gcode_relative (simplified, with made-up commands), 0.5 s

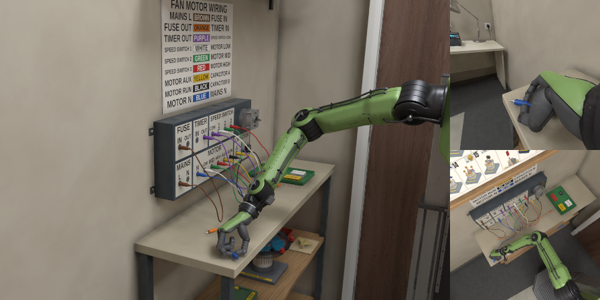R 378 -572 1, 40 28 -87, 69 -72 8, 0, tips 19 34 106, 20 56 108, 6 43 70, -10 40 62. Base. Camera 1473 -20 647, -85 -46 -25, -48 88 2

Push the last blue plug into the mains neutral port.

G91 G1 X17.9 Y-1.3 Z19.5 A-0.4 B0.2 C-4.4 S0.0
M100 (thumb) -0.2 -3.1 2.2
M100 (index) -0.6 3.2 2.4
M100 (middle) 0.0 0.1 -3.8
M100 (ring) 0.0 0.5 -2.8
